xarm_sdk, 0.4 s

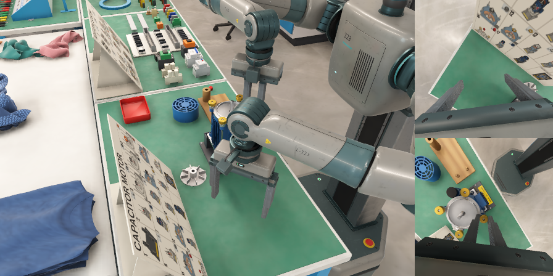R 494 47 1022, 0 0 -100, -74 67 0, 24. L 631 292 949, 0 0 -100, 71 -71 1, 122. Base. Camera 878 769 1621, -24 -71 -66, -95 32 0
right.set_servo_cartesian([494.2, 47.4, 1022.4, 180.0, -0.2, -132.2])
right.set_gripper_position(160)
left.set_servo_cartesian([631.1, 291.9, 949.1, 179.6, 0.0, 44.9])
left.set_gripper_position(807)
base.move(0.0, 0.0, 0.0)

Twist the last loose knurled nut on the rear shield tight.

right.set_servo_cartesian([494.1, 47.6, 1022.5, 180.1, 0.2, -195.5])
right.set_gripper_position(127)
left.set_servo_cartesian([631.0, 291.9, 949.4, 179.6, -0.1, 44.9])
base.move(-0.1, 0.2, 0.0)
